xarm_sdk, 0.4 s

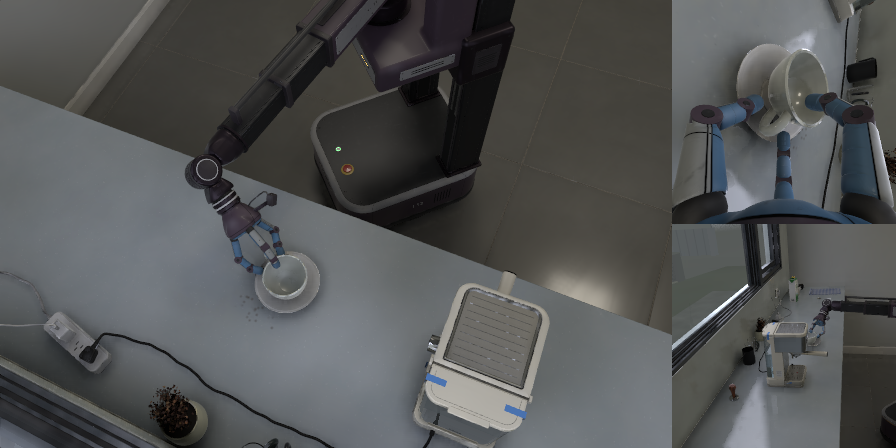R 565 594 55, -28 76 -58, 71 57 41, 54, tips 0 -35 146, 31 18 147, -31 17 146. Camera 530 1153 1262, -10 -44 -89, -93 35 -7
arm.set_servo_cartesian([565.2, 593.7, 55.0, 145.2, -44.5, 154.9])
arm.set_gripper_position(326)
arm.move_thumb(0.0, -34.9, 146.5)
arm.move_index(31.1, 17.6, 146.8)
arm.move_middle(-30.6, 17.1, 146.5)

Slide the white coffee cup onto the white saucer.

arm.set_servo_cartesian([572.8, 571.7, 64.3, 142.2, -46.5, 157.0])
arm.set_gripper_position(327)
arm.move_thumb(0.0, -35.0, 146.2)
arm.move_index(31.0, 17.5, 146.8)
arm.move_middle(-30.7, 17.3, 146.4)
